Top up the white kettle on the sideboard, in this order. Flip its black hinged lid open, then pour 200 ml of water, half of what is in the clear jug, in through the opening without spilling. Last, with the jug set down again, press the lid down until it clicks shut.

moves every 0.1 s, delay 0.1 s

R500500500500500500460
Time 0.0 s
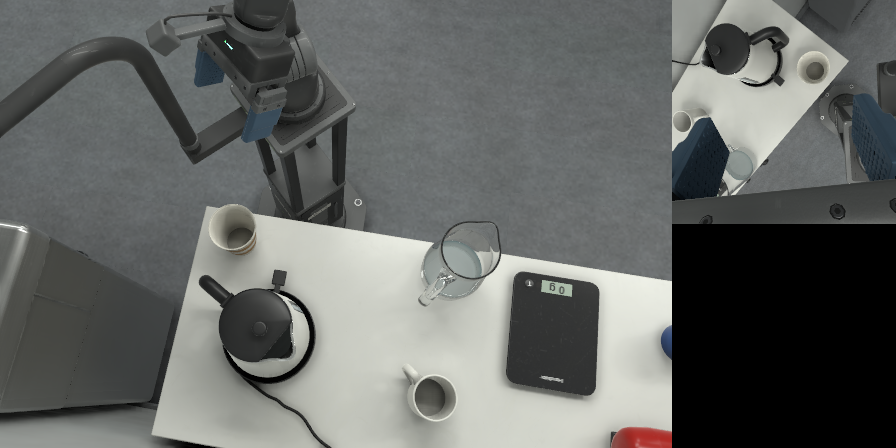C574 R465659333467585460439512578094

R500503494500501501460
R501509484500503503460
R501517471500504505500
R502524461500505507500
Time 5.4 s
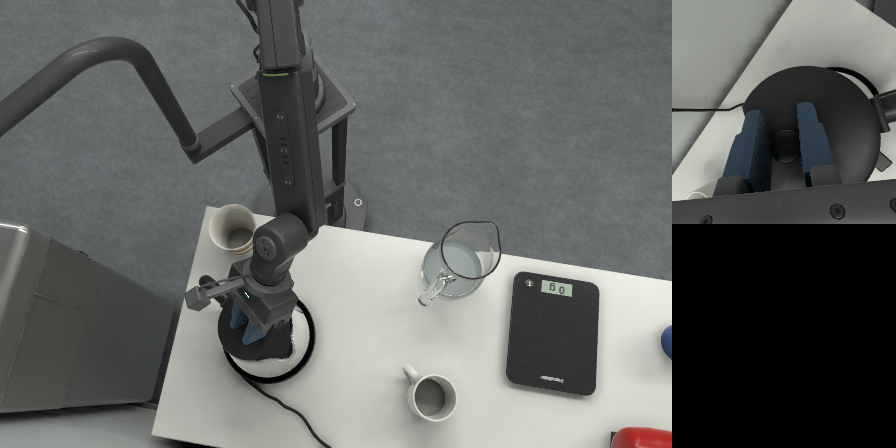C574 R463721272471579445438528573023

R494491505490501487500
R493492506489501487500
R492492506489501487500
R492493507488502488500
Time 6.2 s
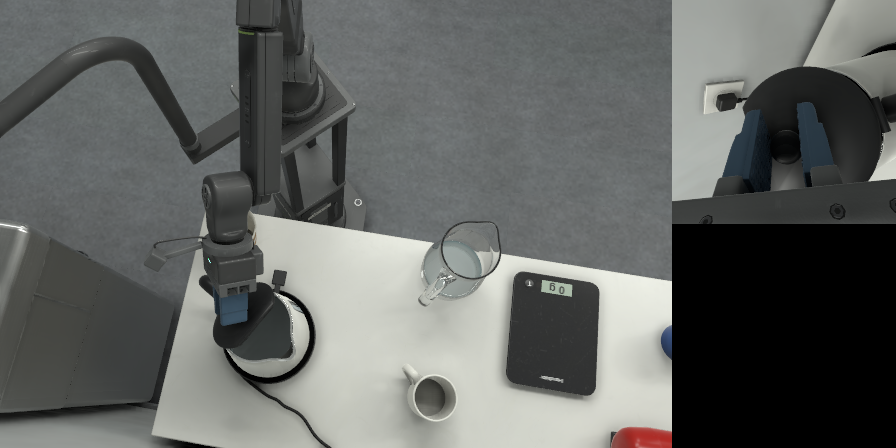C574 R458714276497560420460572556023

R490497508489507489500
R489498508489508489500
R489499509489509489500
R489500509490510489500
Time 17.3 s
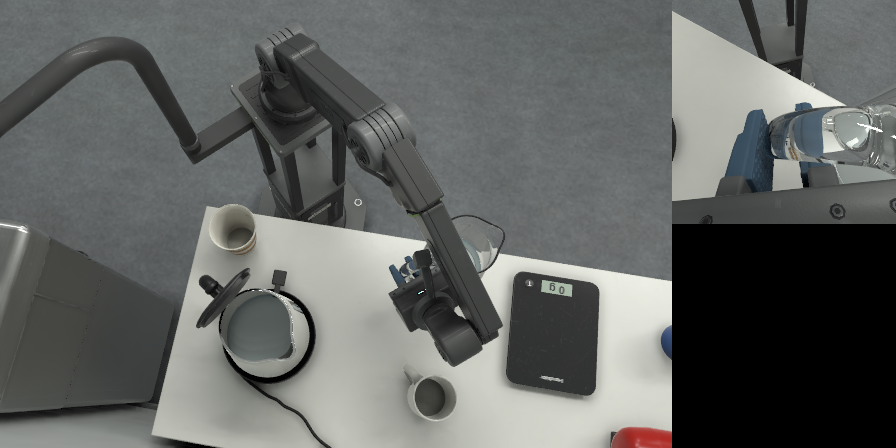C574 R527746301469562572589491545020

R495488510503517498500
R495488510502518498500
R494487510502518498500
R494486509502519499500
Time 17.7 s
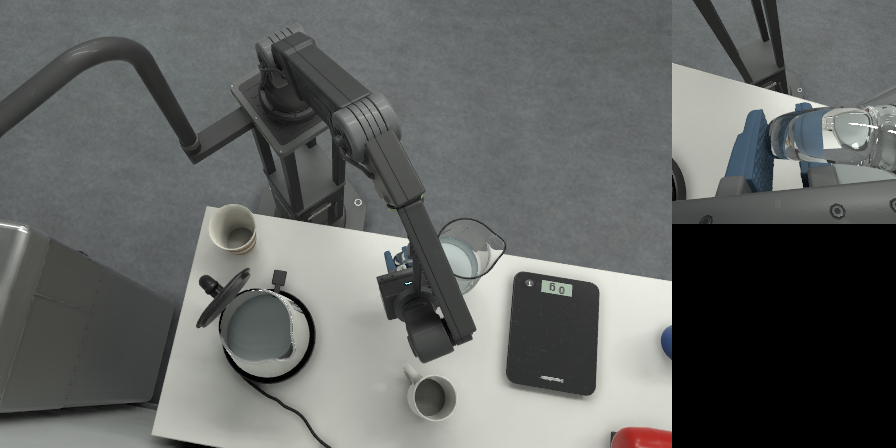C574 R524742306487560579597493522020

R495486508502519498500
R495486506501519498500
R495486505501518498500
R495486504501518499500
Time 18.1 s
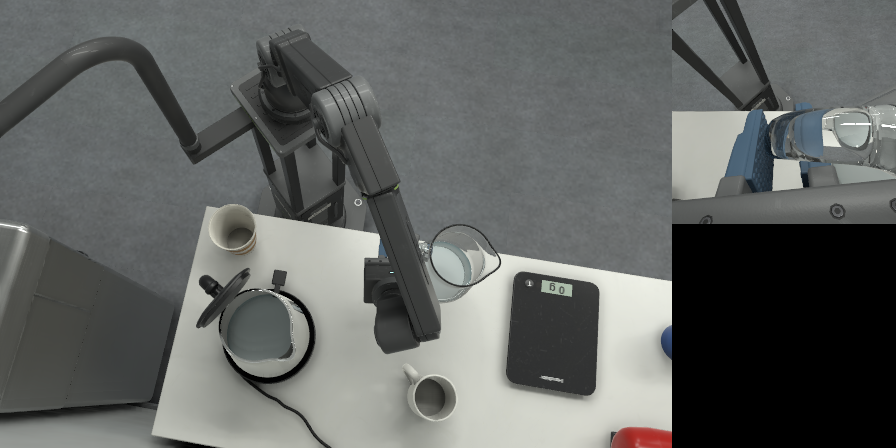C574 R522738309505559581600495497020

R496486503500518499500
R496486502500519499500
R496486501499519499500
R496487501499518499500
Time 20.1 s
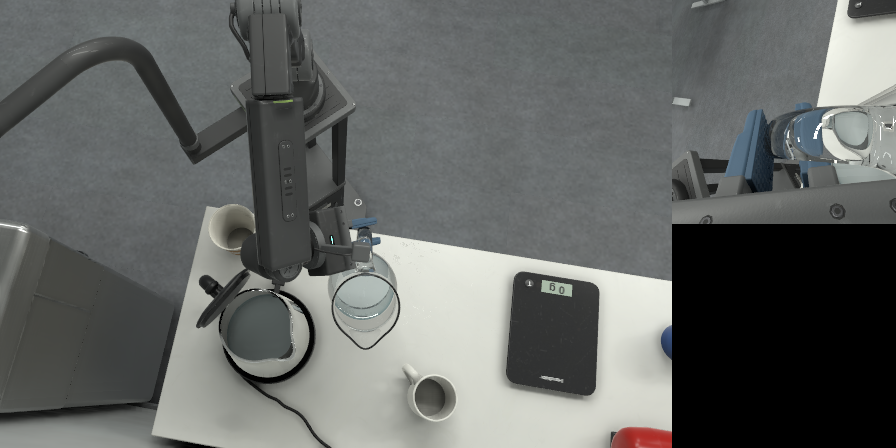C574 R512717310580552530515531406020

R494489497506517499500
R494489497506516499500
R494489496506516498500
R495489495506516497500
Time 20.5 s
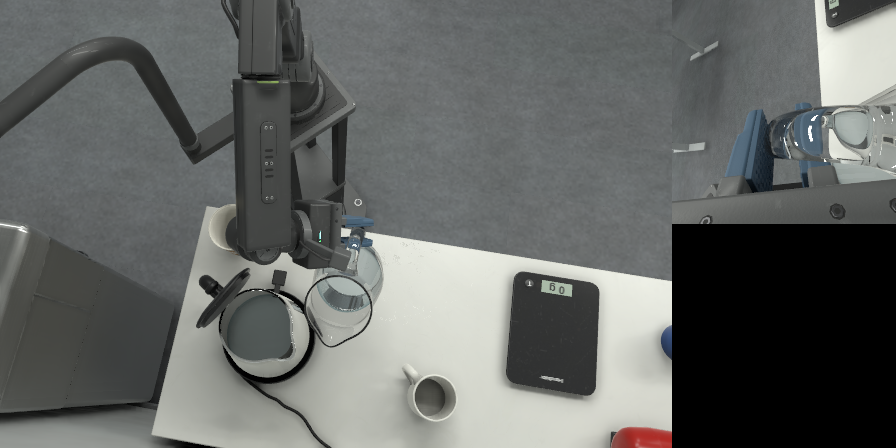C574 R510714309587547515492542410020

R495489495507516497500
R495489495508516497500
R495488495508516496500
R495487494508515495500
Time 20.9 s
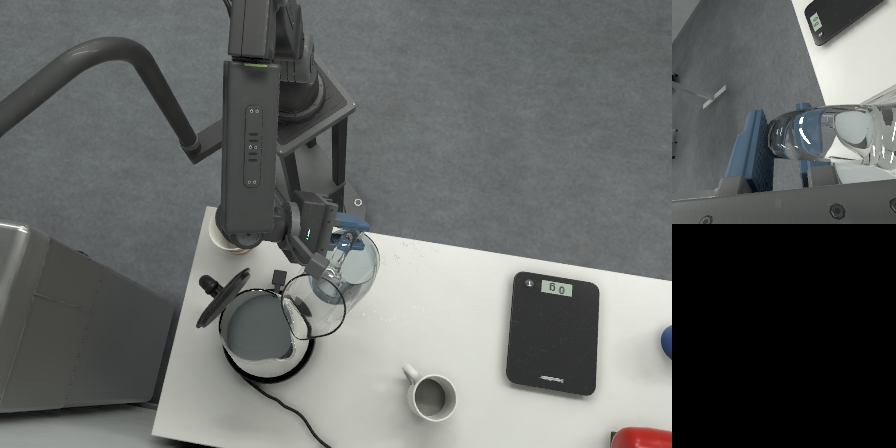C574 R508710307591542499474555420020

R496487492508515494500
R497486491508514494500
R497486491508514493500
R497485489508514492500
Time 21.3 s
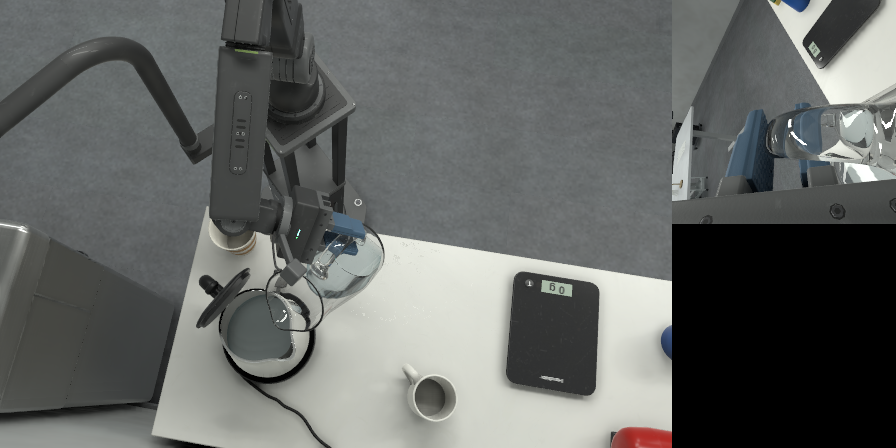C574 R506705303593534484465568436020

R498485487508513490500
R498486484508512490500
R497487483507511490500
R496489484506509491500
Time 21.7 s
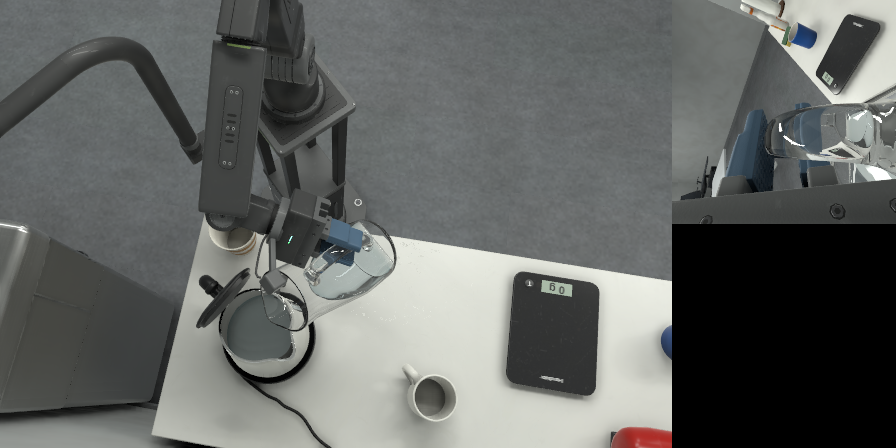C574 R505700297593523470465580452020

R496490485505508493500
R497493488504506494500
R497494491503504495500
hold
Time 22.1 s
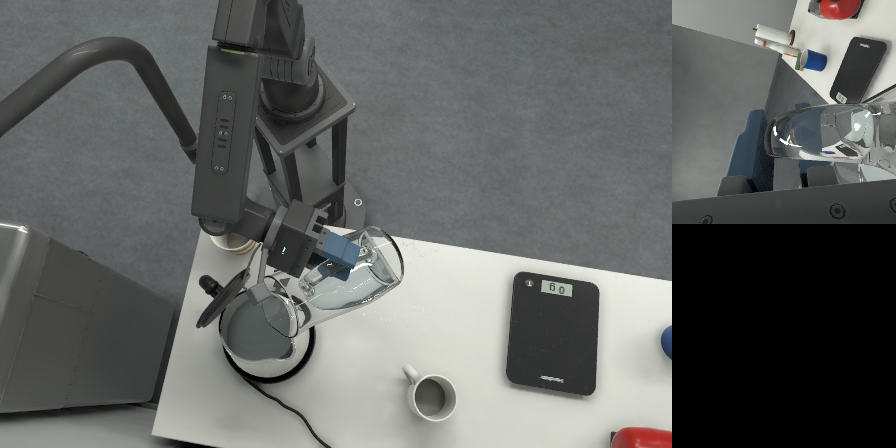C574 R504697292591516462469587461020

R499497499501501499500
R500498500501500499500
hold
hold
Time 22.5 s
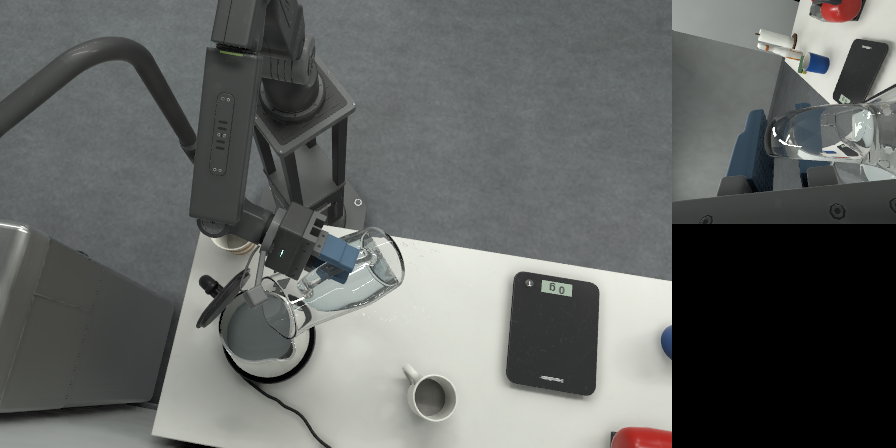C574 R503697291591515461470588463020

R500498501500500499500
hold
hold
R500498500501500499500
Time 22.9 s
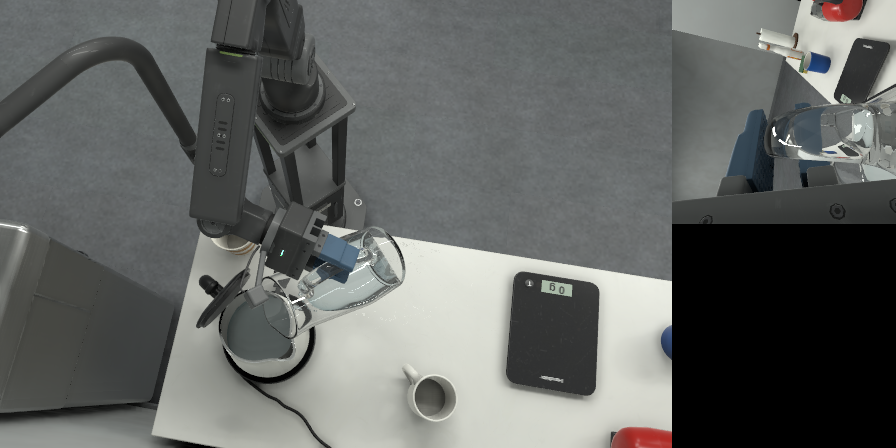C574 R504697291591515461470588463020

hold
hold
hold
hold
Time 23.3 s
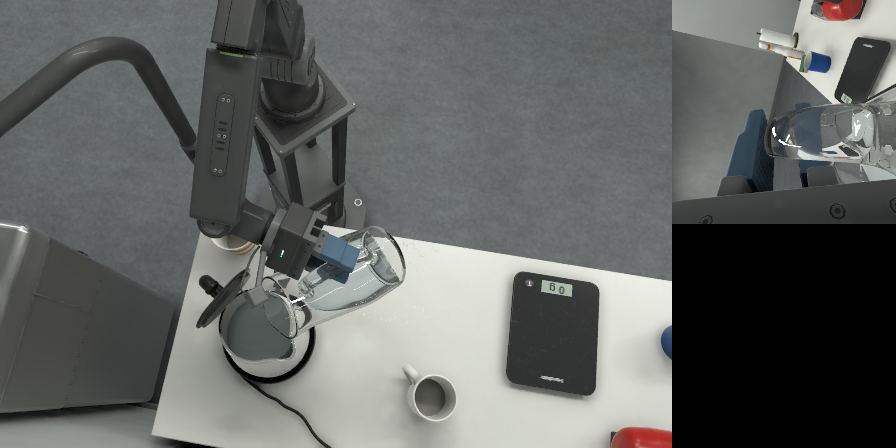C574 R504697291591515462470588464020

hold
R499497500
hold
hold
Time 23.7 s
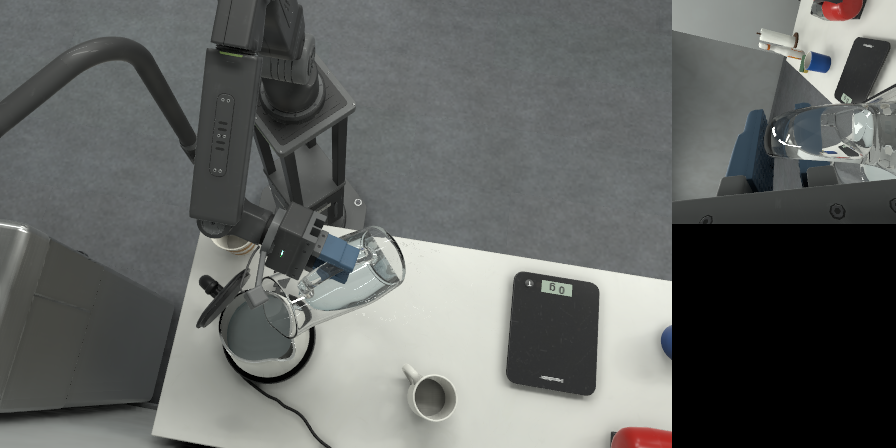C574 R503697291591515462470588464020

R500498500
hold
hold
hold
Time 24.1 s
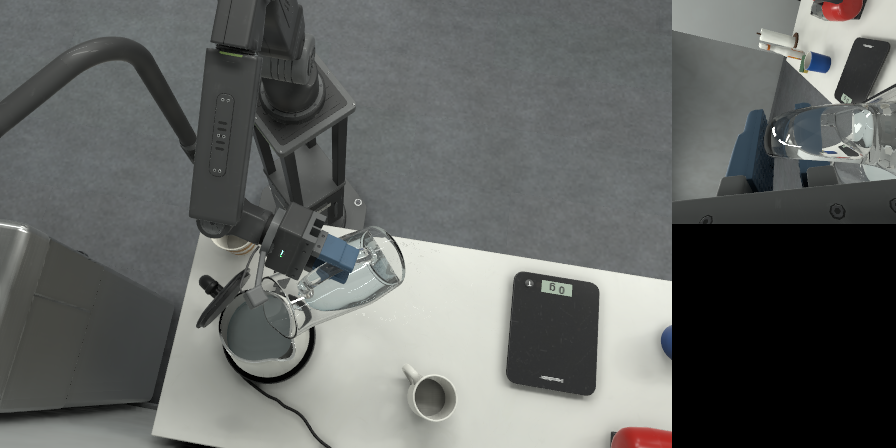C574 R503697291591515462470588464020

hold
hold
hold
hold
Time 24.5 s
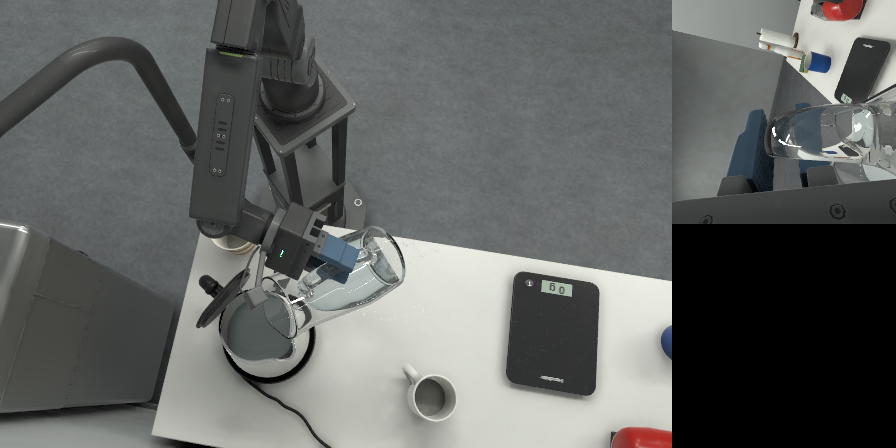C574 R503697291591515462470588464020

R500498500500501499500
R498496498501501497500
R497493495502502495500
R494491492503502494500
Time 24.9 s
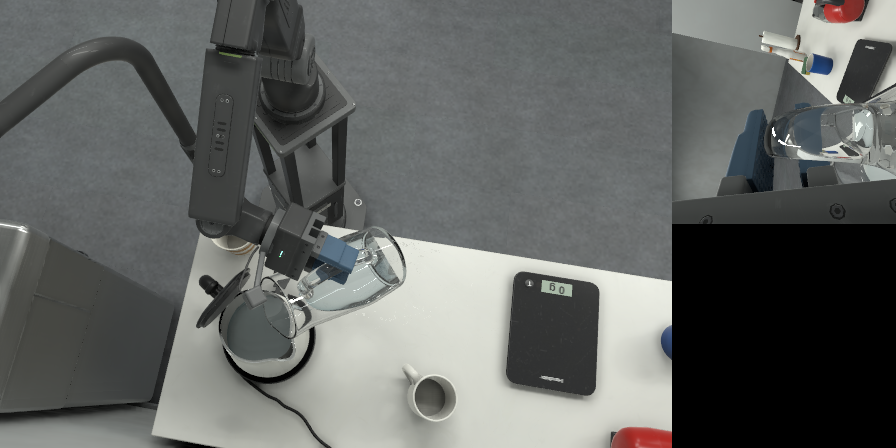C574 R503696290591513461472589465020

R493489492504503493500
R492488492504503492500
R492487493505502491500
R491488493505501491500
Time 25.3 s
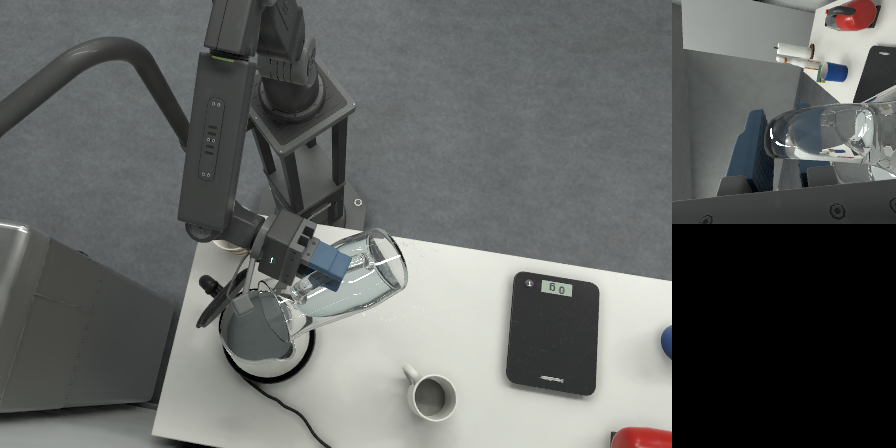C574 R500693287590507458479593471020

R491489494504501491500
R492490494503502492500
R493491495503501493500
R494493496503501494500
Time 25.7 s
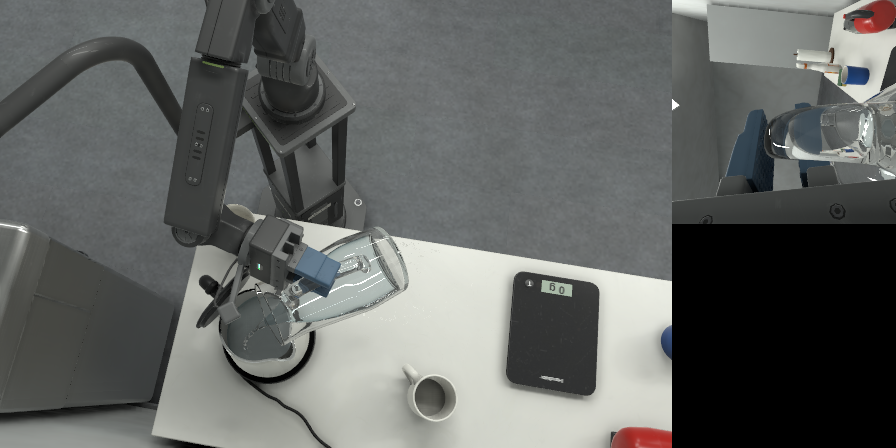C574 R497689284590499456489596476020

R496495497503501495500
hold
R500497500501500497500
R500498500
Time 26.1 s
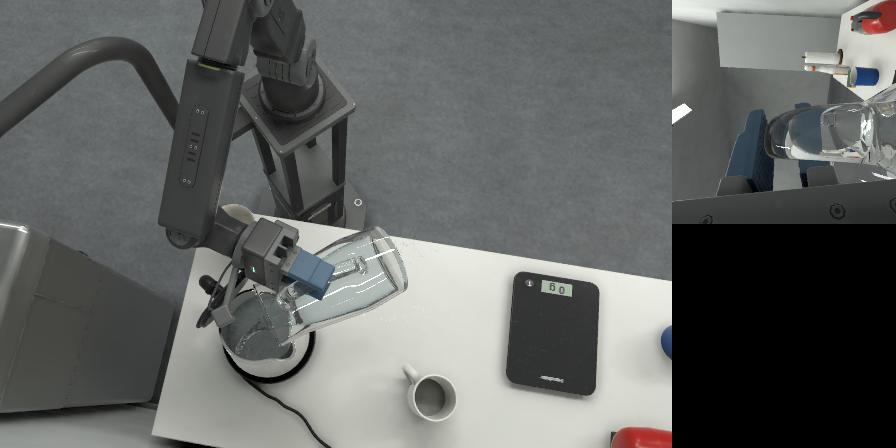C574 R495688283589497455493597479020

hold
hold
hold
hold
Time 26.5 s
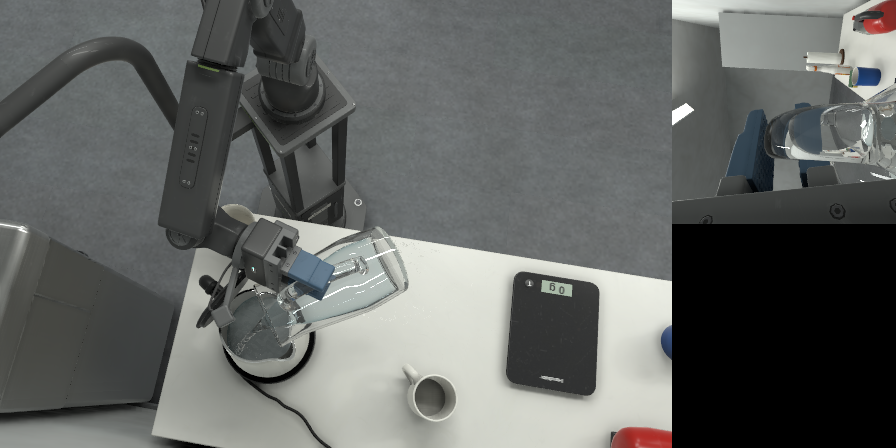C574 R495688283589496456494598479020

hold
hold
hold
hold
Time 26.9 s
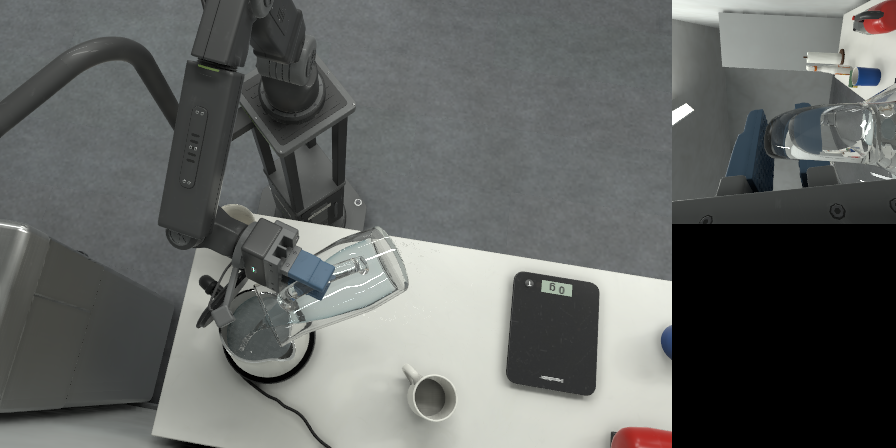C574 R495688283589496456494597479020

hold
hold
hold
hold
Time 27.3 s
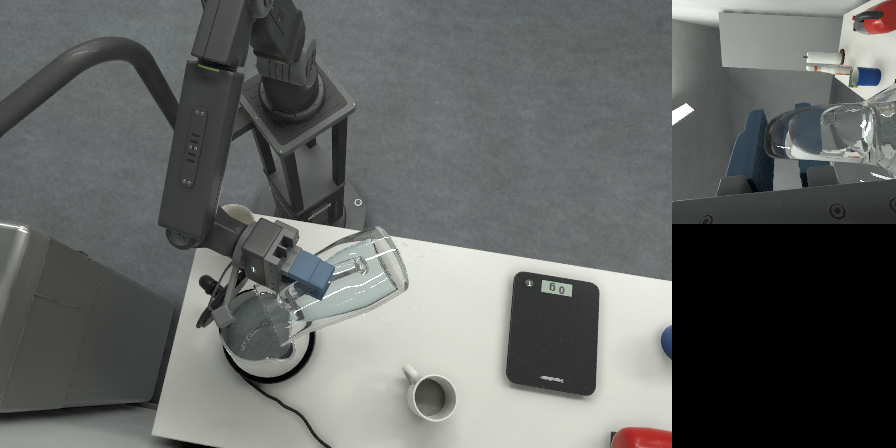C574 R495688283589496456494597479020

hold
hold
hold
hold
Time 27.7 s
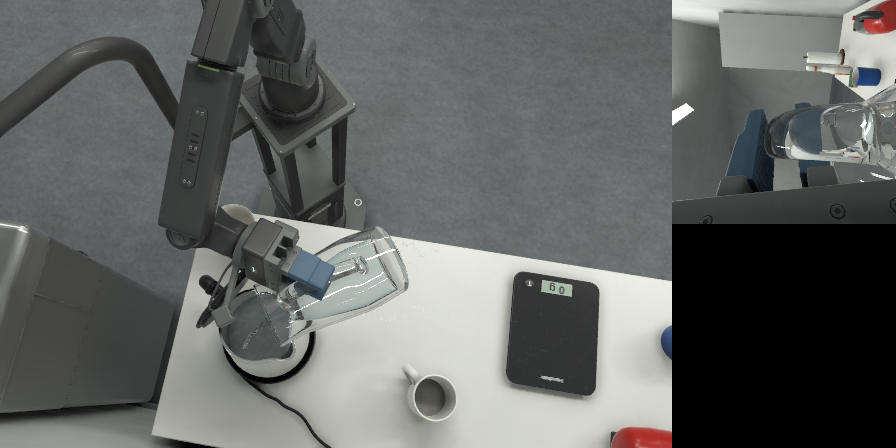C574 R495688283589496456494598479020

R501498501500500499500
R504501503499499502500
R507504505497499505500
R510508508496498507500
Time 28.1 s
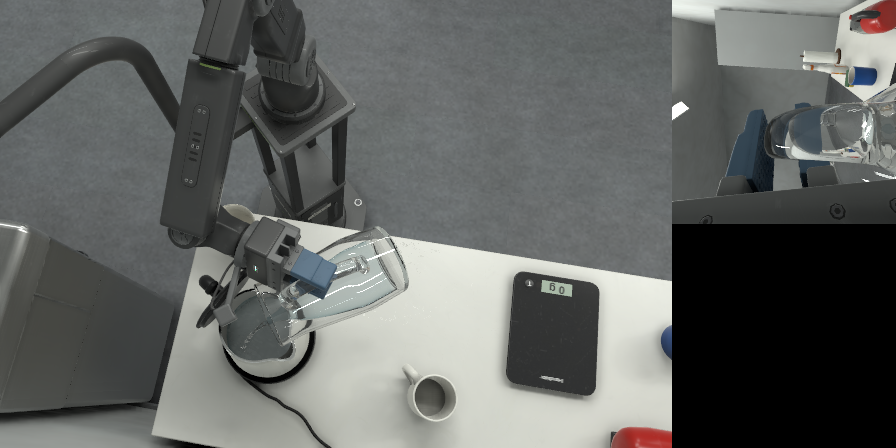C574 R496688284590498456491597477019

R512510509495498508500
R513512510495498509500
R511512511495497510500
R508510511495496509500
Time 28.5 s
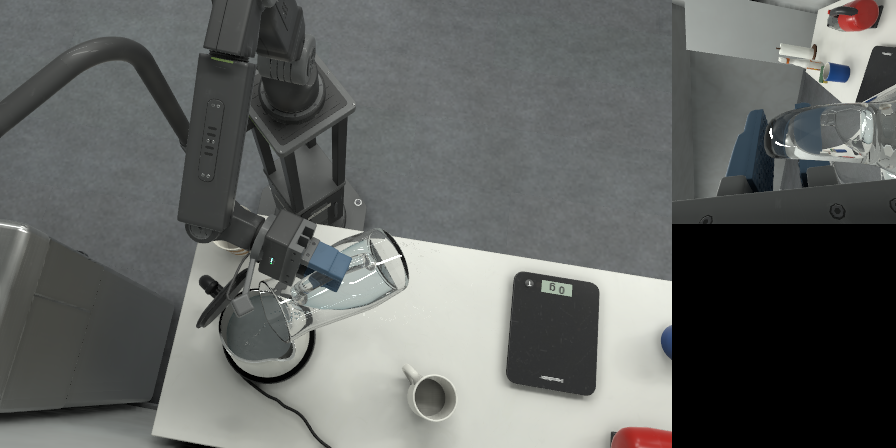C574 R501694288591508458477592469019

R506506510496496506500
R504502507498497503500
R501499503499499501500
hold
